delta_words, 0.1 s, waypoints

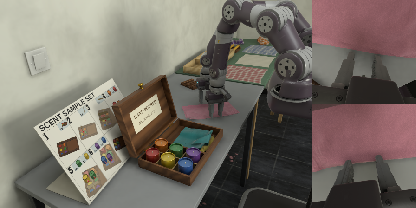R 229 612 1233, 0 100 -2, -99 -1 -16, 43. L 254 624 1101, 0 100 1, 99 0 16, 35. Base. Camera 650, -3 45 89, 100 6 0

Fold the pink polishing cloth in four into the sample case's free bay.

R down 1 near 2 tipaway 0 L left 1 down 2 away 1 tipaway 0 B500500500
